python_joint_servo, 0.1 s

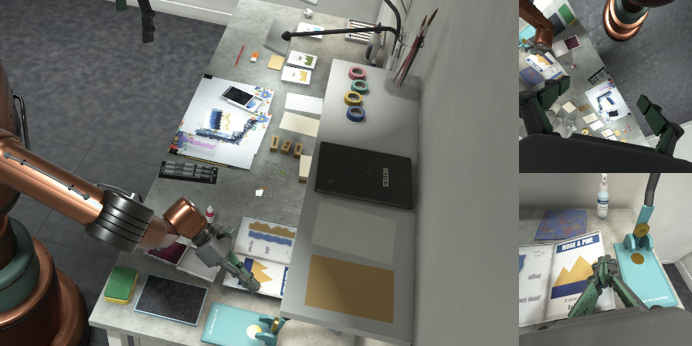R joints 62 73 -111 100 19 -68 -59, 575 -606 63, 42 -67 -62, -67 -69 29, 0. L joints 115 26 -56 81 113 -111 88, 502 -95 569, 0 0 -100, 0 100 0, 138. Torso joints 434. Camera 37 -1219 1355, 44 53 -73, 83 -54 11
right.servo_j([1.077, 1.277, -1.937, 1.740, 0.330, -1.194, -1.026])
right.gripper.move(0.000)
left.servo_j([2.011, 0.459, -0.980, 1.413, 1.967, -1.937, 1.531])
left.gripper.move(0.138)
torso.move(0.434)

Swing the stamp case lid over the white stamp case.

right.servo_j([1.166, 1.194, -1.961, 1.724, 0.492, -1.371, -1.221])
